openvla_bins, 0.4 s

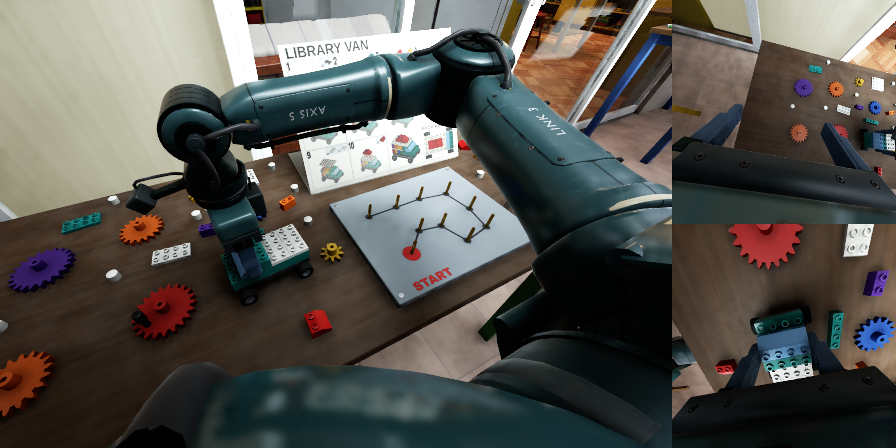R -140 46 419, 0 70 72, -51 -62 60, 63. L -509 5 77, -25 21 94, 90 -31 31, 110. Base. Head -26 46. Camera 400, 0 -70 -72

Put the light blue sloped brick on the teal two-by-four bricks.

128 120 119 128 128 128 120 128 128 128 128 128 128 255 128 128 128 128 128
